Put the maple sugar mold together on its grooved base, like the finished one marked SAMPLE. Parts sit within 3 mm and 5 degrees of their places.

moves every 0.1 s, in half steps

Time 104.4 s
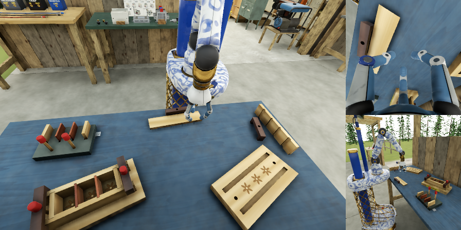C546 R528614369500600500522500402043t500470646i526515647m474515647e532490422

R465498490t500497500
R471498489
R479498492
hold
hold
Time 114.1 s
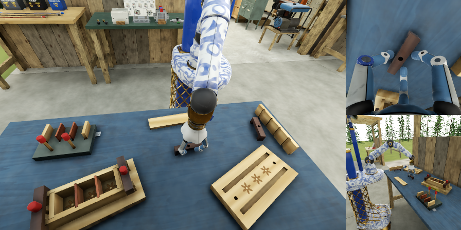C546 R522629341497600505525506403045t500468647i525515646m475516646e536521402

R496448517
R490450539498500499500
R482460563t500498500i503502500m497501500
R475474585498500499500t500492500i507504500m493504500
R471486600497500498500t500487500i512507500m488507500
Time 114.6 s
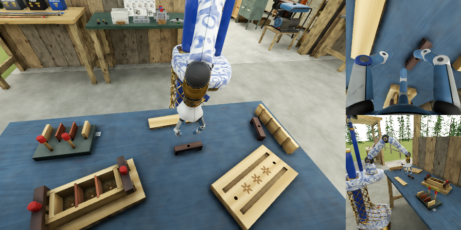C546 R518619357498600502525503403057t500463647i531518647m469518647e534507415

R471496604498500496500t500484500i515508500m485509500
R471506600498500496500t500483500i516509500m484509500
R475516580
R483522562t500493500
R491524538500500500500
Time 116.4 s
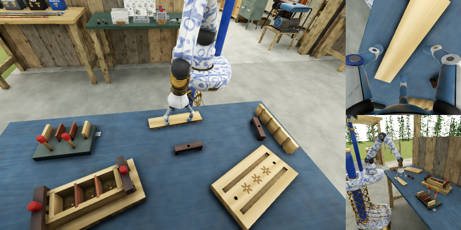C546 R510632381500600500525500403097t500443647i549528647m451528647e527502423

R497526500
R500520500
R500518500
R500510500
hold
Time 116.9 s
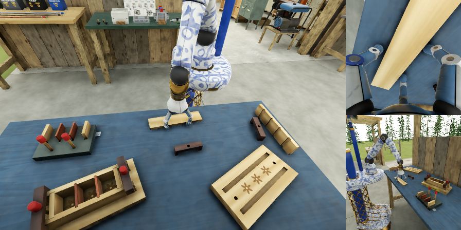C546 R510637381500600500525500403097t500443647i549528647m451528647e526505420

hold
Rt500506500i495497500m504498500
Rt500512500i490494500m509495500
Rt500512500i490494500m510494500
Rt500502500i496498500m504498500
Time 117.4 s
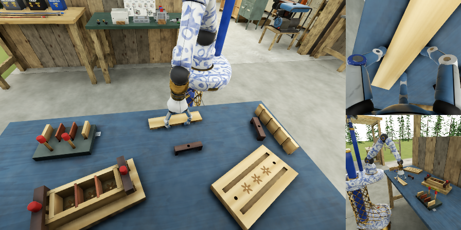C546 R510637381500600500525500403080t500451647i541524647m458525647e526505420

Rt500504499i494496499m506496499
Rt500508498i491493498m509494498
Rt500509499m508494499
Rt500513499i491492499m508492499
Rt500514498i493492499
Rt500512499i495492499m505492499
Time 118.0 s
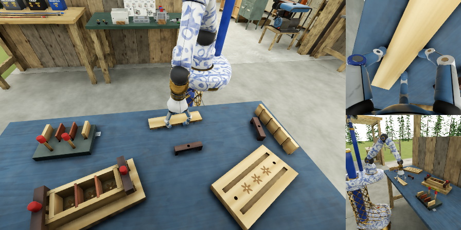C546 R510637381500600500525500403072t500452647i535523646m464523646e526505420

Ri496491499m504492499
R500492500t500511499i498492499m502492499
R500478500t500510499i499492500
R493462503m501492499
R482452505t500511498i498492499
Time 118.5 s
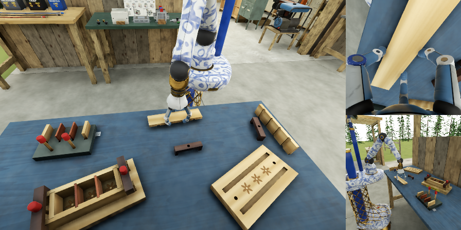C546 R509631381500600500525500403073t500451647i536522646m464522646e526503423

R460454508501502498500
R429464514t500512498i498491498m501492499
R400474520500504500500
R387486525500506500500t500513499m502491499
R381494526500506500500i498491499
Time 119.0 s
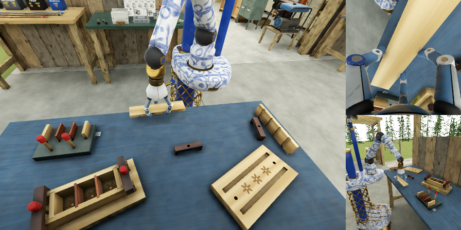C546 R485624386501600500522500402073t500450647i535521646m463521646e518501430

R380498525500506503500
R382502525500506503500
R392510525
R413522519499504502500
R443534511
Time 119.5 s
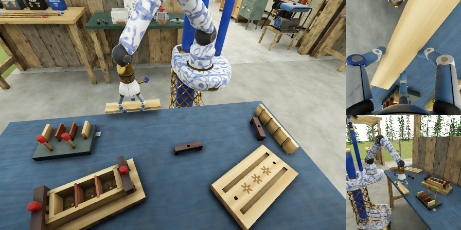C546 R456628393501600500517500402073t500450647i535521646m463521646e502509431

R471536506
R492532501
R500522500
hold
hold
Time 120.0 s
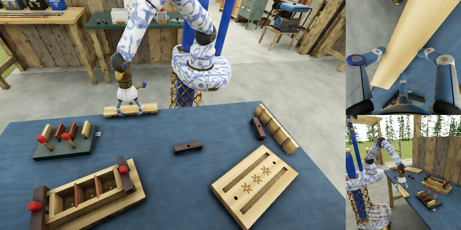C546 R454634393500600500517500402073t500450647i535521646m463521646e498513430

R502498501
hold
hold
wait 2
R501506498501502498500
R500512497503502500500
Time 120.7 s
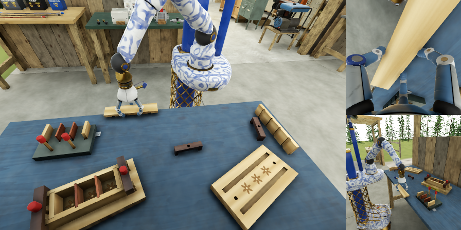C546 R454635393500600500517500401073t500450647i535521646m463521646e498514429

R500512497
R501510498
R500508500
R500506500
hold
hold
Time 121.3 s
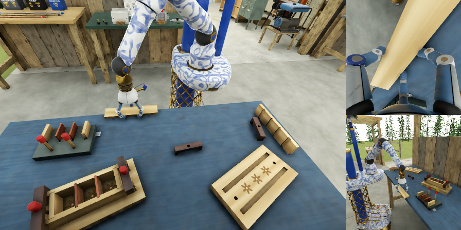C546 R454637393500600501517501401074t500449647i536522646m464522646e497516428

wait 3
Rt500507500i499496500m501496500
Rt500501500i500500501m501500500
R500502500t500499500i501500500m499500500
Rt500498500i502501500m498501500
Rt500498500i503501500m497501500
Rt500498500i503501500m496501500
Rt500492500i513506500m487506500
Rt500493500i516508500m484508500
Rt500496500i517508500m485508500
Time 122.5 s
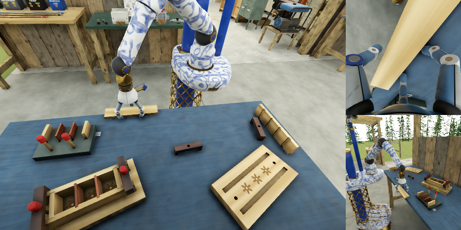C546 R454637393500600501517501401098t500440647i548528646m451528646e497516428

Rt500502499i512506499m489506499
hold
Rt500502500i500501500m497502500
Ri495498501m504498501
Ri494497501m506497501
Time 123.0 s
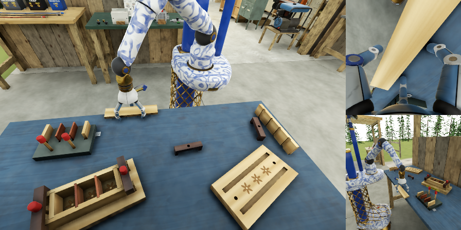C546 R454638393500600501517501401106t500443647i554531646m445531646e497516428

Ri494497501m507497501
Rm505497500
Ri496498500m504498500
Rm504498500
Ri497498500m502499500
R500492500t500498500i500499500m499500500
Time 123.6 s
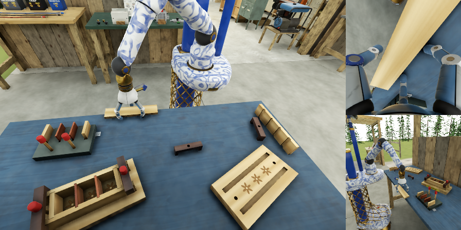C546 R454637393500600501517501401097t500443647i549528646m451528646e497516428

R500478500i501500500m499501500
R500456500i502501500m498501500
R500434500i502502500m498501500
R500430500500504500500
R500440500500508500500i501501500
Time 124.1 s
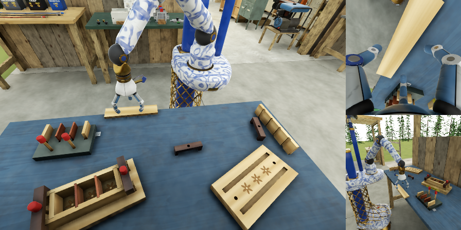C546 R454624393500600500515500401101t500441647i550529647m449529646e502509432

R499460502500518500500t500507500i495497500m506497500
R498478503500530500500t500513500i490494500m511494500
R498492506501544498500i490494500m511494500
R499498509500558500500i490494500m510494500
R499500509500566500500t500504500i490494500m510494500
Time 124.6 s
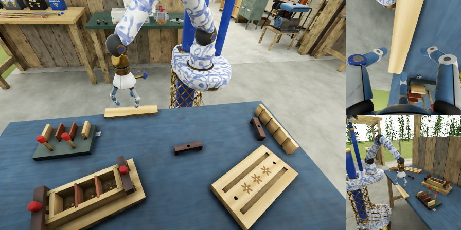C546 R454618394500600500480500402077t500453647i541523647m460523646e506506432

R499498509500570500500t500508500i490494500m510494500
R498500510500572500500t500512500i490494500m510494500
R498500510500570500500t500512500i489494500m510494500
R498500510500570500500t500513500i495498500m504498500
R499500509500570500500t500506500i495497500m504498500
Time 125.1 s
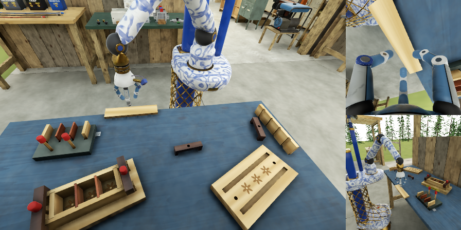C546 R453618397500600500422500437046t500468647i526515647m474515647e509506429

R499500509500570500500i499499500m501500500
R499500509500572500500t500503498i494496498m506496498
R499500512500572500500t500502500i498499500m502499500
R499500512500570500500t500503499i497498499m503498499
R499500509500570500500t500505499i494497498m505497498
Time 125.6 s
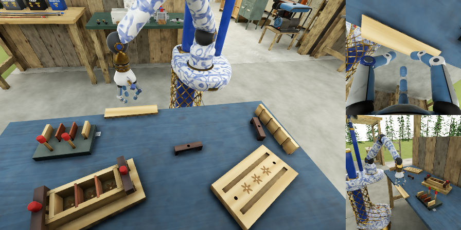C546 R453618400500600500400500501037t500473646i523513646m477513646e512506426

R499500509500572500500t500500501i501500501m500500501
R499500509500570500500t500498501i502501501
R498500510500570500500t500497501
R498500510500572500500
R499500509500570500500
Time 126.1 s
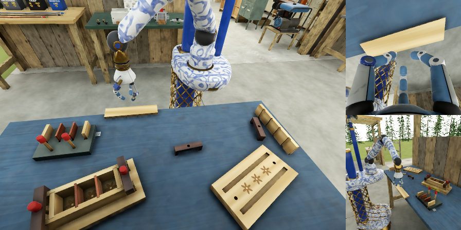C546 R453618402500600500424500565037t500473647i523513646m477513647e515508422

R499500512500570500500
R499500512498570499500
R499502512492562497500
R497504515480548493500
R497508518470532491500
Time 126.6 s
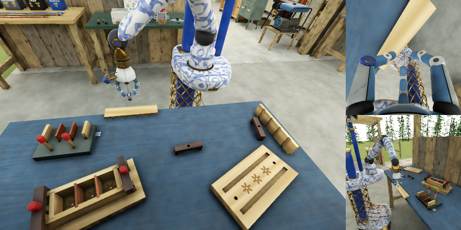C546 R452619405502600492475508596037t500473647i523513646m477513647e515508422

R496510519462518491500
R496510517460508491500
R497508515461502492500
R497508515461500492500
R498510513461498492500
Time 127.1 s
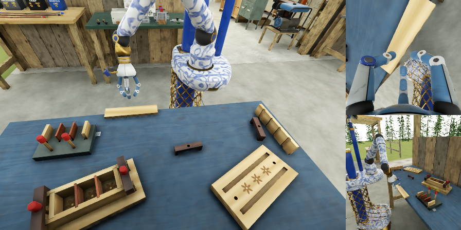C546 R452622409508590457486543589037t500473647i523513646m477513647e502506436

R498512513460498494500
R500512514460500494500
R497510515460500494500
R497510515462498495500
R498512513462498495500
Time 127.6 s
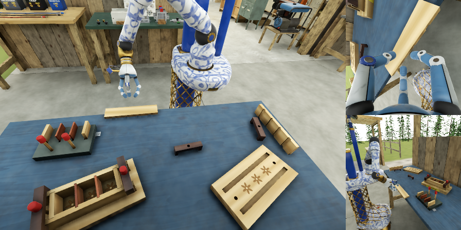C546 R451624411512569428489573568037t500473647i523513646m477513647e487513448

R499514512461500492500
R498514513461500492500
R498512513460500494500
R499512512461500492500
R498512510463500494500
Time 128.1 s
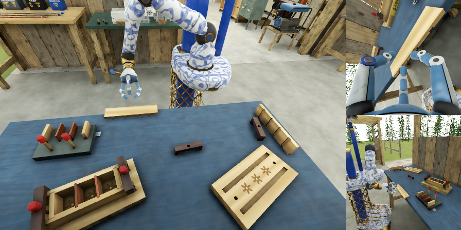C546 R451627414516538409494593537037t500473647i523513646m477513647e472529459

R498514510463500494500
R499516512463500494500
R501522506465502495500
R502532497469502495500
R502538490478500497500
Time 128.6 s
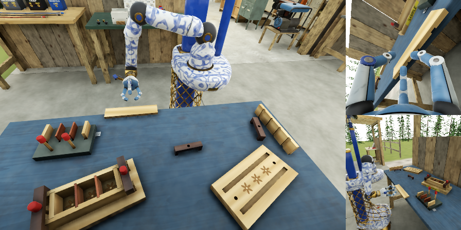C546 R451632416517505402499600505037t500473647i523513646m477513647e463551469

R503540482490500498500
R504538481
R504532483
R502520490
hold
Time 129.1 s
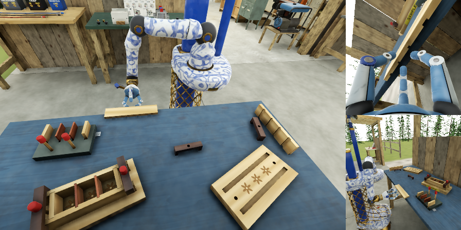C546 R451641411517500401500600500037t500473647i523513646m477513647e462562469

R501502498500500500500
R500500500
hold
hold
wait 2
R504498491
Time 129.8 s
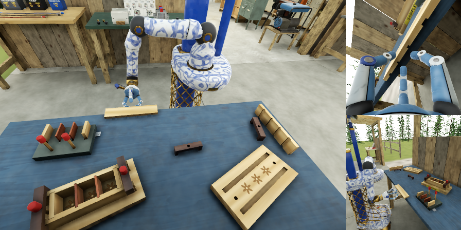C546 R451641411517500401500600500037t500473647i523513646m477513647e462563469

R507498480
R506498477499502502500
R506498477
R505500479
R504500481
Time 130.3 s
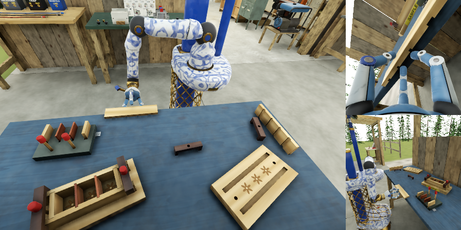C546 R453640406516499401499600499037t500473647i523513646m477513647e462562466

R504500481
R503500482
hold
R501498498
Rt500503500i498499500m503498500
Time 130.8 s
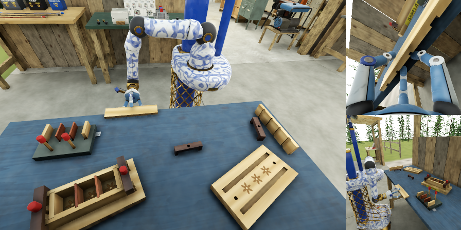C546 R453640402516500401499600499037t500473647i523513646m477513647e462562464

R500500500t500509500i493496500m508495500
Rt500512500i490494500m511494500
Rt500512500i490494500m507496500
Rt500505500i495498500m506497500
Rt500502499i497498499m502498499
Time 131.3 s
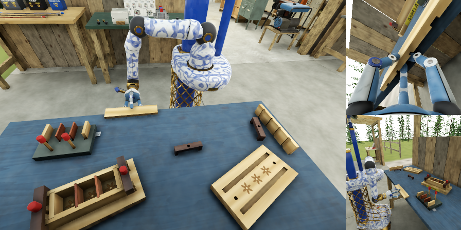C546 R453640402516500401499600499018t500482648i514509647m486509648e462562464

Rt500510495i491493495m511492494
Rt500517491i483488489m518488488
Rt500519490i483488488m519487487
Ri489489491m511488491
Rt500517492i493489494m507488494
Ri494488494
Rm506487494
